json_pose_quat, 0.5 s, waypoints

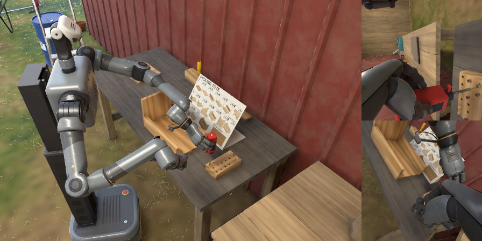R 478 -354 1002, 0 -1 -100, 57 82 0, 0, tips 38 63 102, 25 42 64, 6 40 65, -13 37 60. L 655 -204 1001, 76 9 -64, -9 100 4, 33, tips 16 -22 123, 26 -70 124, 6 -73 124, -15 -72 121. Base. Camera 381 -1204 2048, 11 75 -66, 99 -15 -1
{"right": {"position": [0.478, -0.354, 1.002], "rotation": [0.003, 0.300, 0.954, -0.002], "gripper": 0.000, "thumb": [0.038, 0.063, 0.102], "index": [0.025, 0.042, 0.064], "middle": [0.006, 0.040, 0.065], "ring": [-0.013, 0.037, 0.060]}, "left": {"position": [0.655, -0.204, 1.001], "rotation": [0.422, -0.031, 0.906, 0.035], "gripper": 0.033, "thumb": [0.016, -0.022, 0.123], "index": [0.026, -0.070, 0.124], "middle": [0.006, -0.073, 0.124], "ring": [-0.015, -0.072, 0.121]}, "base": [0.000, 0.000, 0.000]}

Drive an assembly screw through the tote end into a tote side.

{"right": {"thumb": [0.038, 0.064, 0.102], "index": [0.025, 0.043, 0.064]}, "left": {"position": [0.656, -0.204, 0.998], "rotation": [0.420, -0.031, 0.906, 0.037], "gripper": 0.018, "thumb": [0.023, -0.073, 0.097], "index": [0.024, -0.041, 0.114], "middle": [0.006, -0.053, 0.117], "ring": [-0.015, -0.064, 0.120]}}
